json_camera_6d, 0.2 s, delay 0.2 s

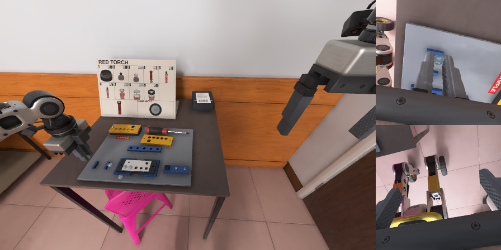R 221 5 220, 0 76 66, 100 4 -5, 110. L -359 106 473, 0 75 66, 6 -66 75, 14. Base. Camera 462, 0 -75 -66
{"right": {"position": [0.221, 0.005, 0.220], "rotation": [0.064, -0.654, 0.754, 0.998, 0.042, -0.048], "gripper": 0.110}, "left": {"position": [-0.359, 0.106, 0.473], "rotation": [-0.998, -0.040, 0.047, 0.062, -0.656, 0.753], "gripper": 0.014}, "base": [0.000, 0.000, 0.000]}

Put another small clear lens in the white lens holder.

{"right": {"position": [0.221, 0.005, 0.220], "rotation": [0.064, -0.654, 0.754, 0.998, 0.042, -0.048], "gripper": 0.110}, "left": {"position": [-0.273, 0.114, 0.463], "rotation": [-0.998, -0.040, 0.047, 0.062, -0.655, 0.753], "gripper": 0.009}, "base": [0.000, 0.000, 0.000]}
